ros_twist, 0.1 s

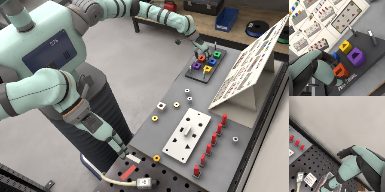R 525 -110 367, 0 0 -100, 100 0 0, 81, tips 13 -10 103, 18 89 104, 3 89 105. L 380 568 43, 2 -1 -100, -99 -11 -1, 31, tips 13 -18 105, 18 -60 106, 3 -61 105. Base. Camera 823 -190 866, -51 38 -78, 75 64 -18

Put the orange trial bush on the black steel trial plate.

right_twist: {linear: {x: 0.000, y: 0.000, z: 0.000}, angular: {x: 0.00, y: 0.00, z: 0.00}}
right_gripper: {position: 0.081}
right_thumb: {thumb_x: 0.000, thumb_y: 0.000, thumb_z: 0.000}
right_index: {index_x: 0.000, index_y: 0.000, index_z: 0.000}
right_middle: {middle_x: 0.000, middle_y: 0.000, middle_z: 0.000}
left_twist: {linear: {x: 0.000, y: 0.000, z: 0.000}, angular: {x: 0.00, y: 0.00, z: 0.00}}
left_gripper: {position: 0.037}
left_thumb: {thumb_x: 0.000, thumb_y: 0.010, thumb_z: 0.000}
left_index: {index_x: 0.000, index_y: -0.011, index_z: 0.000}
left_middle: {middle_x: 0.000, middle_y: -0.015, middle_z: 0.000}
cmd_vel: {linear: {x: 0.000, y: 0.000}, angular: {z: 0.00}}
